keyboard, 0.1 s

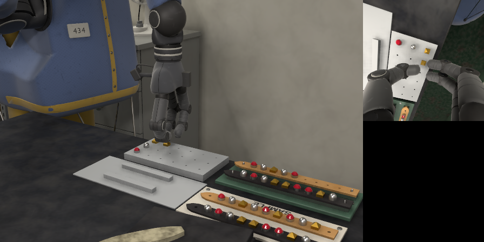R -28 362 942, 0 100 -1, 35 1 94, 13, tips 0 -19 159, 15 17 160, -15 17 160. Base. Camera 396, 0 32 95, 100 0 0

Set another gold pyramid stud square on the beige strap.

> d1 f4 s1
